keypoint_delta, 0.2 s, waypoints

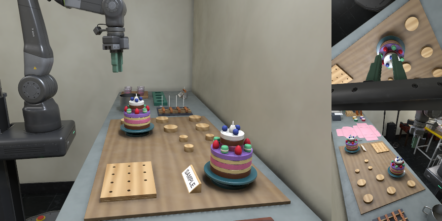R -186 93 992, 0 100 0, 38 0 92, 19. Base. Camera 357, 0 25 97, 100 0 0

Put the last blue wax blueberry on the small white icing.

done
